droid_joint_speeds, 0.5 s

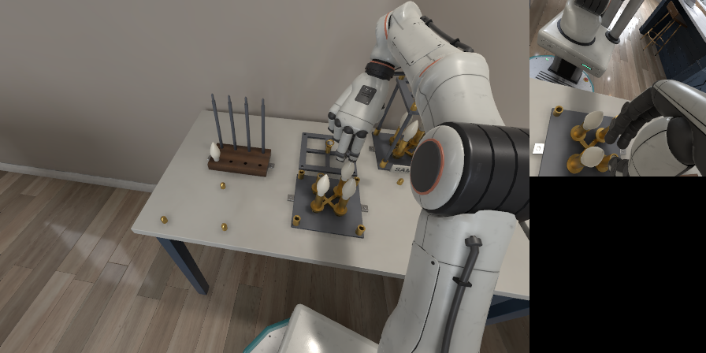R joints -17 31 63 -44 149 150, 553 191 1031, 9 -1 -100, -98 19 -9, 16, tips 12 50 174, 34 84 177, 9 90 178, -14 61 80, -31 60 73. Torso joints 424. Base. Head 27 49. Camera 11 192 1487, 58 29 -76, 45 -89 0

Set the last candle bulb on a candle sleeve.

[-0.53, -0.06, -0.10, -0.29, -0.05, -0.62, 0.68, 0.012, -0.021, 0.004, 0.000, 0.020, 0.001, 0.000, 0.013, 0.000, 0.000, -0.009, 0.020, 0.001, -0.004, 0.013, 0.000, 0.000, 0.000, 0.000, 0.00, 0.00]
